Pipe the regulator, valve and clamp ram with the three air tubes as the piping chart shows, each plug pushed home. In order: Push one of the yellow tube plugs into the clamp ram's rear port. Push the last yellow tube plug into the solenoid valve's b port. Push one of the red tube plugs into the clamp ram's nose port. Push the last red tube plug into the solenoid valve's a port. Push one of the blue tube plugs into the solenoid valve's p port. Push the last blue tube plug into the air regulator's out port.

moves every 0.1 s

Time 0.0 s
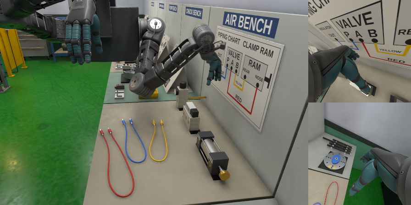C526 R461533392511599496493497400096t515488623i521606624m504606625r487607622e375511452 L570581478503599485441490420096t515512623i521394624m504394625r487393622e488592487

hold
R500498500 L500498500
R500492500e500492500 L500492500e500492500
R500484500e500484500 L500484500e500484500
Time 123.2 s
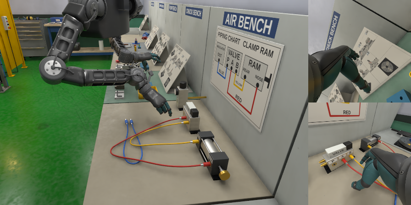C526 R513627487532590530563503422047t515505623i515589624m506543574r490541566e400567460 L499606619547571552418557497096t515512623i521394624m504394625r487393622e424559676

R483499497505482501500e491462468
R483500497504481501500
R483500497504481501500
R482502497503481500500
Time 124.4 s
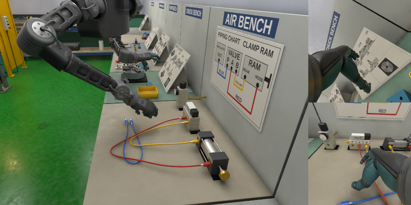C526 R492630484502587549599506486047t515505623i515589624m506543574r490541566e403530437 L499606619547571552418557497096t515512623i521394624m504394625r487393622e424559675

R494502500500494499500
R495502500500494499500
R495502499500494499500
R494503499500494500500
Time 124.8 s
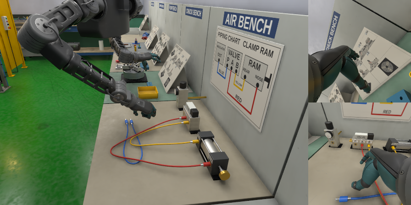C526 R490631484499587549600504494047t515505623i515589624m506543574r490541566e406527435 L499606619547571552418557497096t515512623i521394624m504394625r487393622e424559675

R493503498500494500500
R493503499500493499500
R493503499500493498500
R493503499500493499500
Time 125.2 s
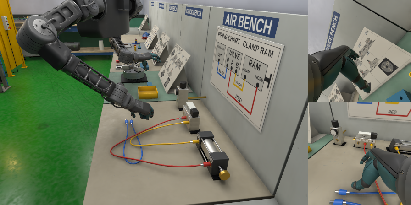C526 R486632484495587549600503504047t515505623i515589624m506543574r490541566e404528436 L499606619547571552418557497096t515512623i521394624m504394625r487393622e424559675

R493503499500492499500
R491503499500490498500
R489504499501489498500
R491503499501490499500
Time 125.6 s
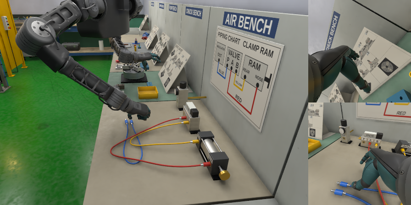C526 R483633483491587549599501517047t515505623i515589624m506543574r490541566e402529437 L499606619547571552418557497096t515512623i521394624m504394625r487393622e424559675

R495502499500493499500
R498501500e503499499
hold
R500500499500500500500
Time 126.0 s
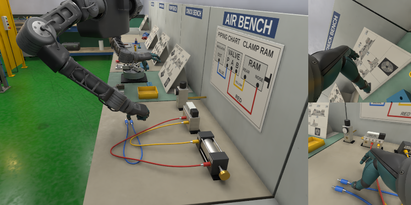C526 R481634483489587549597500523047t515505623i515589624m506543574r490541566e403529437 L499606619547571552418557497096t515512623i521394624m504394625r487393622e424559675

hold
hold
R498503508497500500500
R497505515494499499500
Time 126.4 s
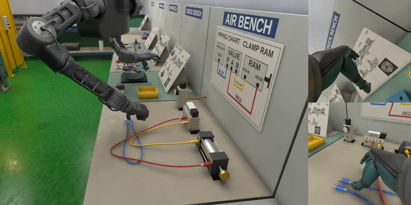C526 R480635485489588546597501523047t515505623i515589624m506543574r490541566e403529437 L499606619547571552418557497096t515512623i521394624m504394625r487393622e424559675

R498504515494499498500
R499504510496500499500
R499504507497500499500
R498505508497499499500
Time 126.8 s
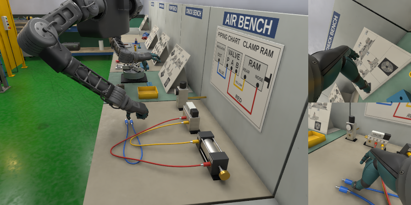C526 R480637489490591540597500524047t515505623i515589624m506543574r490541566e404530436 L499606619547571552418557497096t515512623i521394624m504394625r487393622e424559675

R498505509496499499500
R499504508496499500500
R499504507497500500500
R499504508497500499500
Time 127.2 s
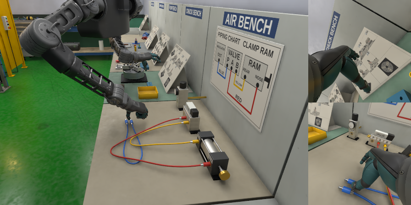C526 R479639492490593535597501525047t515505623i515589624m506543574r490541566e407530436 L499606619547571552418557497096t515512623i521394624m504394625r487393622e424559675

R499510508497500499500e501509502
R499519505496500499500
R500518502
R499511500
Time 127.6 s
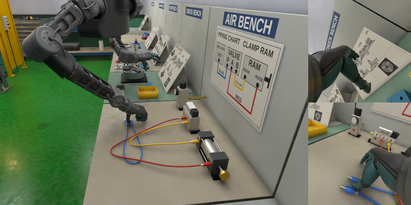C526 R479645494491594532597500525047t515504623i515589624m506543574r490541566e406536438 L499606619547571552418557497096t515512623i521394624m504394625r487393622e424559675

R502504498499500499500
R504501500
R506501502
R511501503t499500500
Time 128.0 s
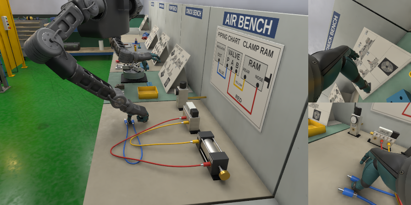C526 R481646494492595531597500525047t516504623i515589624m506543574r490541566e407538438 L499606619547571552418557497096t515512623i521394624m504394625r487393622e424559676

R513501503
R512501503t498501500
R508501502t497501500
R504502501t497502500
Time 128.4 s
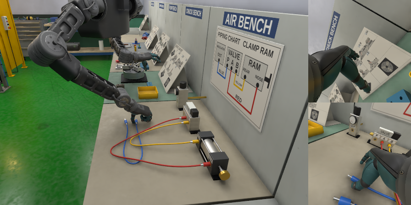C526 R485646495492595531597500525049t515503623i515589624m506543574r490541566e409540439 L499606619547571552418557497096t515512623i521394624m504394625r487393622e424559675

hold
Rt497503500
R500502500t496503500
Rt496504499
Rt497504499i500499498
R500503500t499506493i500495492
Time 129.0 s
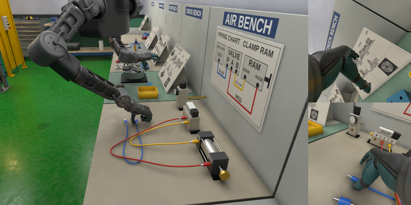C526 R485646495491595531597501525047t515504623i515588624m506543574r490541566e409540439 L499606619547571552418557497096t515512623i521394624m504394625r487393622e424559675

R499504501500500499500
R498505502500501499500t500505493i500496492
R497504501t501505491i500496492
R496504500500502500500t501506491i500496492
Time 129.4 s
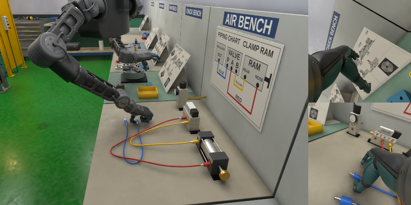C526 R484648496492595531597500524039t515509616i515583615m506543574r490541566e408541440 L499606619547571552418557497096t515512623i521394624m504394625r487393622e424559676

R496505501t501506492i501496494
R496505501500502500500t500505496i501495498
R497505500t501505498i501495499
R496503500500502500500t500505499i500495500
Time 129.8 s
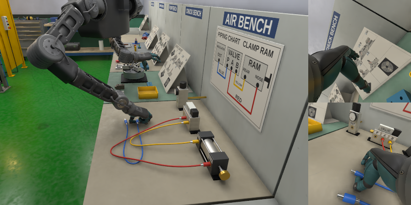C526 R483650496493595531598501521027t516517607i516576608m506543574r490541566e406543441 L499606619547571552418557497096t515512623i521394624m504394625r487393622e424559676

R497501499t501505500i501495500
R496500499500501500500i500495500
R496500499500502500500i501495500
R496500499500502500500t500502500i500495500
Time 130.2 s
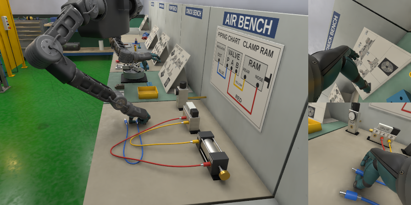C526 R481650496494595531598500519020t517522607i517570608m506543574r490541566e403544442 L499606619547571552418557497096t515512623i521394624m504394625r487393622e424559676

R496500499500502500500i501495500
R496499499500502500500t500504500i500495500
R496500499500502500500i501495500
R496500499500502500500t501504500i501495500
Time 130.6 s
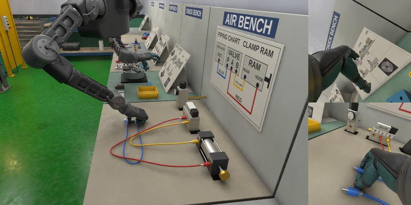C526 R479650495495595531599501516013t517525607i518564608m506543574r490541566e401544443 L499606619547571552418557497096t515512623i521394624m504394625r487393622e424559676

R497500499500502500500t501504500i501495500
R497500499500502500500t500504500i500495500
R497500500t500504500i500495500
R498500500t500504500i500495500
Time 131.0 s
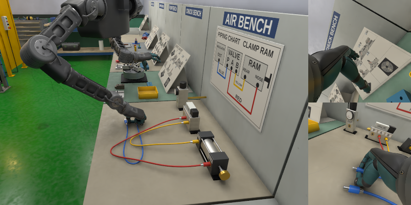C526 R478650495495595532599500513006t517530607i518559608m506543574r490541566e398544444 L499606619547571552418557497096t515512623i521394624m504394625r487393622e424559676

Rt500504500i501494500
Rt500505497i501494496r500500499
Rt502514492i503486490m500500497r500500497
Rt503522485i505480483
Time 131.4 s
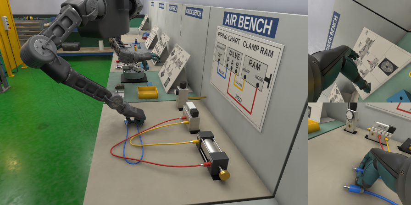C526 R478650495495595531599500513002t517532606i519556608m506543573r490541565e398544444 L499606619547571552418557497096t515512623i521394624m504394625r487393622e424559676

Rt503522486i505480484m500500497r500500497
R500500500t502523486i505478484m500500497r500500497
Rm500500497
Rm500500497r500500497
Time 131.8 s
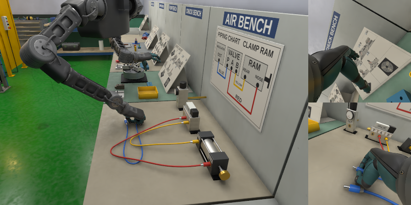C526 R478650495495595531599500513001t519534606i518557608m506543570r490541561e398544444 L499606619547571552418557497096t515512623i521394624m504394625r487393622e424559676

R500495500i506477483m500500497r500500497
R500488500
R502480500501503499500m500500497r500501497
R505475501501507499500
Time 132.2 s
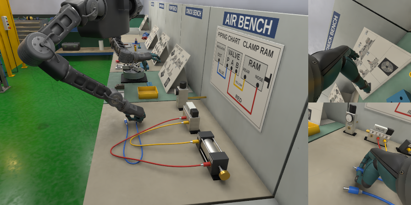C526 R479645495497595532599500511001t519534606i518557608m506544566r490541558e396541443 L499606619547571552418557497096t515512623i521394624m504394625r487393622e424559676

R509477502502512499500
R514482502503516498500i506477482m500501498r500501499
R516487502503518497500
R516490502503519497500
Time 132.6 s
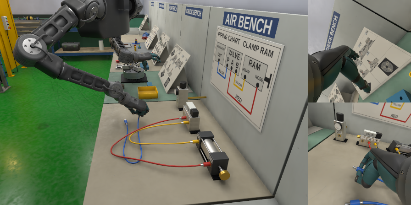C526 R484637496506593535599497490001t519534606i518556608m506544563r490542556e387545450 L499606619547571552418557497096t515512623i521394624m504394625r487393622e424559676

R516492501502519497500e477529536
R516493501502519497500e480531541
R516494502501519497500e482534547
R516496502501520497500e486535553
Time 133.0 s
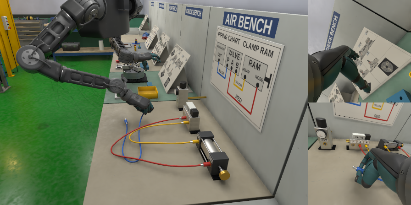C526 R492634496520592534592494462001t519534606i518556608m506544563r490542556e378558466 L499606619547571552418557497096t515512623i521394624m504394625r487393622e424559675

R516497502500520497500e491534558
R516498502499520497500e496532562
R516499503498519497500e502530565
R517501503498519498500e508526567
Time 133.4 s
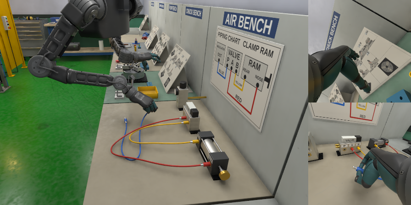C526 R499633497533591526577490437001t519534606i518556608m506544563r490542556e376572492 L499606619547571552418557497096t515512623i521394624m504394625r487393622e424559675

R517503503498519499500e515523567
R516504503497520499500e520518561
R516505503497520500500e523515546
R517506503497519500500e526513530
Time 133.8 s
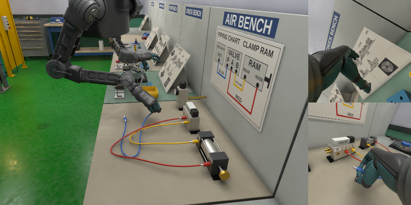C526 R506634498540591512556487418001t519534606i518556608m506544563r490542556e383580516 L499606619547571552418557497096t515512623i521394624m504394625r487393622e424559675

R517507503497519501500e528513519
R517508503496519502500e531513512
R517508503496519502500e534513505
R517508502497519502500e536512500
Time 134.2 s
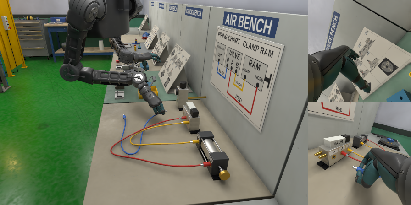C526 R514638498540592496531483406001t518534606i518557609m506544563r490542556e396585522 L499606619547571552418557497096t515512623i521394624m504394625r487393622e424559675

R515507502498518502500e536510499
R513506502498516502500e533508498
R510505502498512502500e527505498
R507504501499508502500t501522486i506476481r499501500e519503498
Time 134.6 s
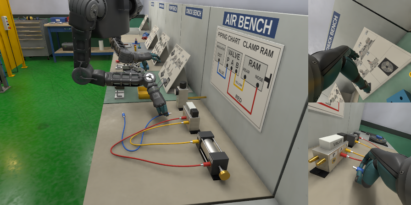C526 R519640499535592484509480403001t518534606i518557609m506544563r490542556e410589521 L499606619547571552418557497096t515512623i521394624m504394625r487393622e424559675

R504502500500504501500e511502499
Re504501499
hold
hold
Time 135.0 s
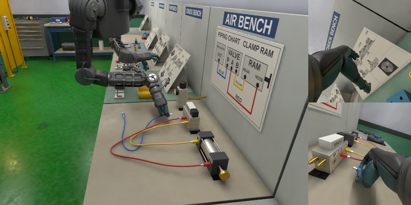C526 R520641499534592483506480402001t517534606i518557609m506544563r489543556e412589521 L499606619547571552418557497096t515512623i521394624m504394625r487393622e424559675

hold
hold
hold
hold
R510499502500500503500e514502495
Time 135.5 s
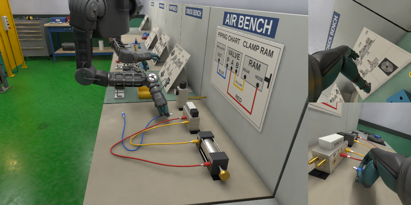C526 R520641499534592483506480402001t517534606i518557609m506544563r489543556e412589520 L499606619547571552418557497096t515512623i521394624m504394625r487393622e424559675

R521499503499501505500e529504489
R530498503499501505500e538503483
R529499503500500505500e537501481
R521499502500500503500e528499485
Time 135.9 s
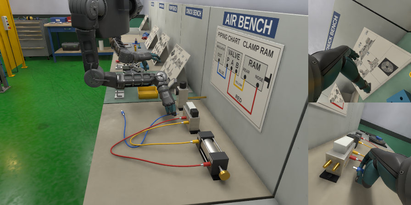C526 R530640500527594481507479402001t517534606i518557609m506544563r489543556e427590514 L499606619547571552418557497096t515512623i521394624m504394625r487393622e424559676

R514499501e518499490
R509500502e511499493
R507500501e508499493
R506500501e507498493
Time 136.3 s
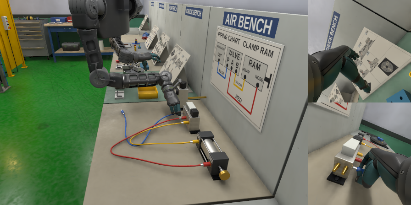C526 R535640501527595481507479402001t517534606i518557609m506544563r489543556e433590511 L499606619547571552418557497096t515512623i521394624m504394625r487393622e424559676

R504500500e506498493
R504500500e506499493
R504500501e506499493
hold
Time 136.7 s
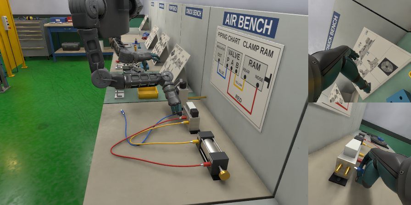C526 R536640500527595481507479403001t517534606i518557609m506544563r489543556e435589508 L499606619547571552418557497096t515512623i521394624m504394625r487393622e424559676

hold
Rt503521487i506476480
hold
R503499501
R505499502500503499500
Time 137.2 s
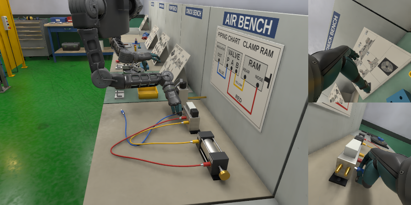C526 R537640500526595481506479402001t517534606i518557609m506544563r489543556e436589507 L499606619547571552418557497096t515512623i521394624m504394625r487393622e424559675

R507498502500506499500
R509498503501508498500
R509498502501509498500
R509497502500510498500
